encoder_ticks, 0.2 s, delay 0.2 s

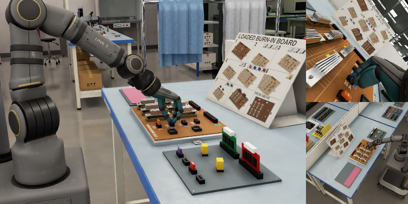R joints 61 -13 77 131 -10 12 29, 454 111 838, 11 -2 -99, 99 0 11, 1, tips 12 32 104, 17 46 105, 3 46 105. Torso joints 395. Base. Camera 143 -912 1185, 23 94 -26, 97 -25 -3
2739,1901,2925,3535,1936,2180,2379,1,12,32,104,17,46,105,3,46,105,395,0,0,2048

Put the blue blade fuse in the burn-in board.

2731,1899,2916,3539,1937,2178,2378,6,12,29,104,17,49,105,3,49,105,395,0,0,2048
